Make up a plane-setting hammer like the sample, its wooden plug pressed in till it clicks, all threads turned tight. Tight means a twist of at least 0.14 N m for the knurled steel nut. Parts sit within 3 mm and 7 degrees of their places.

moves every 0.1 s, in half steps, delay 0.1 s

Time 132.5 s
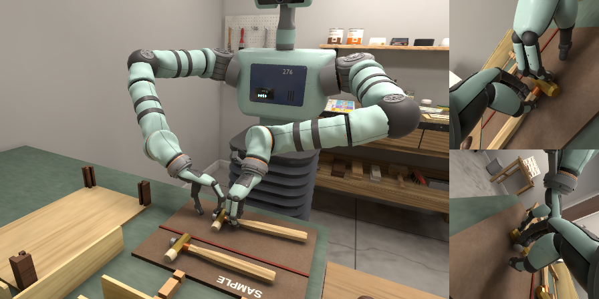C520 R494593389520594472592473473029t513518604i520560605m506559602e441512456 L511595382499599490551510586009t515471605i519447605m505450605e593531387

R493522484537502493500m500504507 L499498493
R492522483537502493500m499504507 L497498491
R493524484537502493500m498504507
R495526486536500494500i500499500m497504506 L496498493
R496528487533500494500m496505506
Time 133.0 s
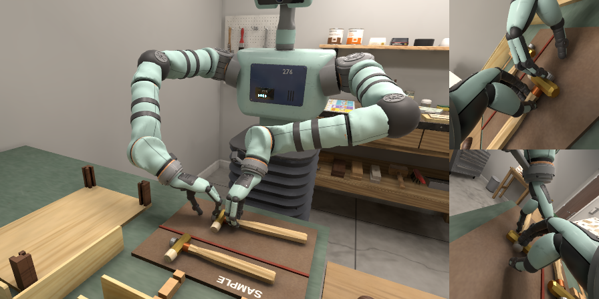C520 R493593387531595503589472464030t513518604i520561605m508560604e451514447 L511595382499599489551510586009t515471605i519447605m505450605e593531387

R499528493523502498500 L497498494
R503524497m496503504
hold
Ri499499501
R506518503m499505500
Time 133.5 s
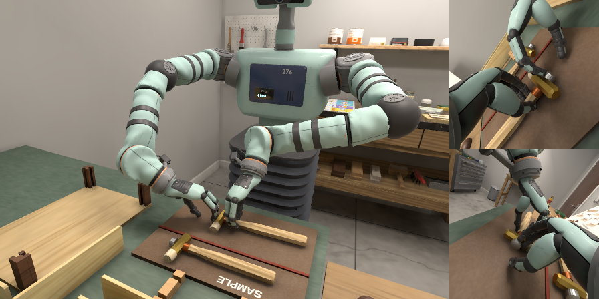C520 R492593386536592517587473460031t513518604i521562605m504560608e457519444 L511595381499599490551509586010t515472605i519448605m505451605e593531387

R503508503i498498501
R500496503m500505499
R500488503496500507500m500503499 L500498497
R503482503488500508500
R503484503490500507500m501498498
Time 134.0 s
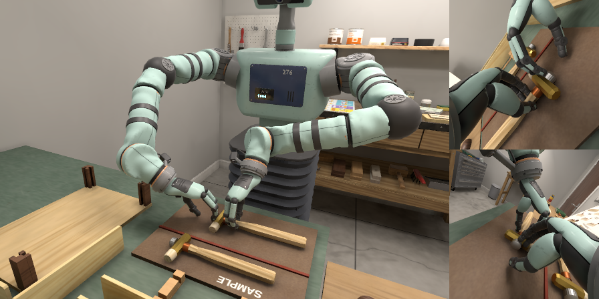C520 R492593386534593515588474460032t513518604i519561606m504564608e455516444 L510595380499599490551509586009t515472605i519448605m505450605e593531387

Ri501500500m501497498
hold
Rm501498499
R500496503 Lt501481493i499508497m500509496
R497486506500502503500 Lt500494498i500503499m500503499
R493474507500506506500 Lt500501500i500499500m500499500
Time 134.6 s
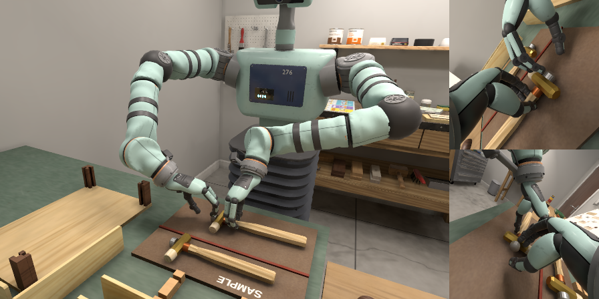C520 R492591386532594511589475461030t513518604i520560606m505561605e454513445 L510595380499599490551510586010t515472605i519448605m505450605e593531387

R487454512500510508500 L501492501t500501500i500499500m500499500
R477438516499516514500 L501480501t500502500i500498500m500498500
R470434520498520518500 L506464500500504500500t500502500i500498500m500498500
R467438523496522520500 L511454498501508499500t499506500i500494500m500494500e516464491
R465444521498524521500e487428539 L524452488501514499500t499511500i500489500m500489500e534458490
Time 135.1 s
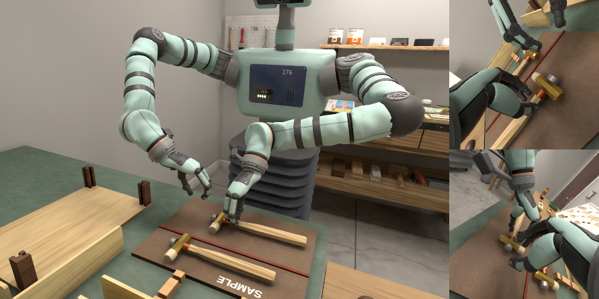C520 R486579388522597506585484450030t513518604i520560606m506561605e448495452 L511591380499599490552509585015t515474605i519445605m505448606e594528387

R465450521499524523500e494434538 L536452477504522499500t498509499i500492500
R468454519498522521500e507436529 L546454471504530499500i501496500
R471458516498520518500e516440523 L552460468506534497500t499502500i501500500
R481468512499516514500e514460515 L555462465506534497500
R488482508500510508500e511478506 L554462467506534497500
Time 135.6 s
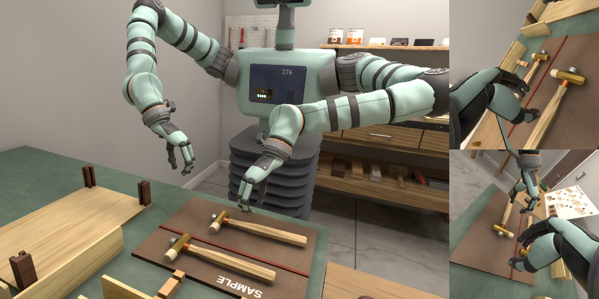C520 R476566393504600500574497433030t513518604i520560606m506561605e447476462 L521579374499600493570506571035t513484604i520436605m505437606e610516385

R493490504e508490500 L552460465506534497500m501500500
Re504500496 L552460465506534497500
L549462468506532497500
L544464470504530499500
L533472480501522499500
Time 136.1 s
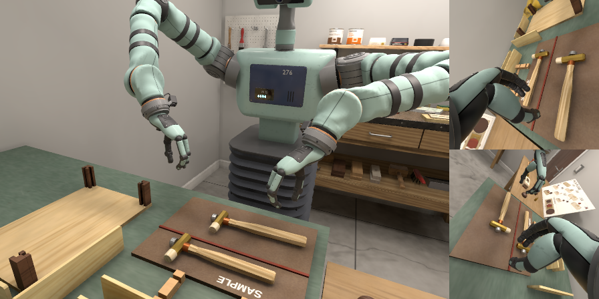C520 R474563394500600500571500429030t513518604i520560606m506561605e449472464 L535569364499600499589501546035t513485605i520437605m506437606e627506389

L520482489501514499500
hold
hold
hold
hold
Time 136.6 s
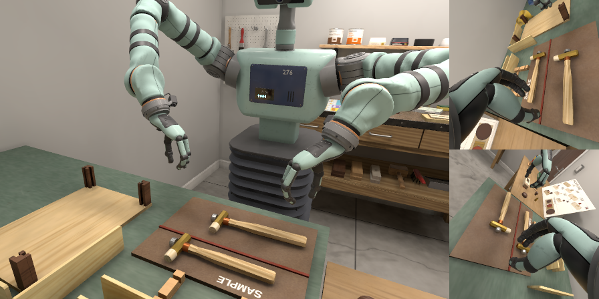C520 R474564394500600500571500430030t513518604i520560606m506561605e449472464 L540565361500600500594500535035t513485605i520437605m506437606e630504391

hold
hold
L500496503
hold
hold
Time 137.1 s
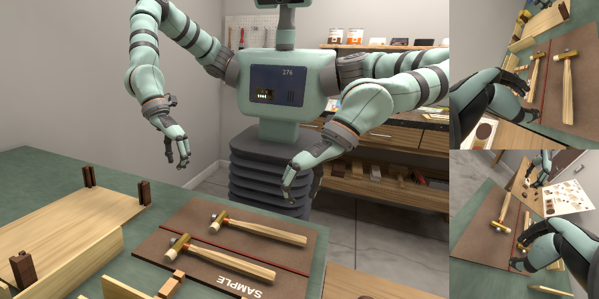C520 R474564394500600500571500430030t513518604i520560606m506561605e449472464 L540565361500600500594500535035t513485605i520437605m506437606e630504391

hold
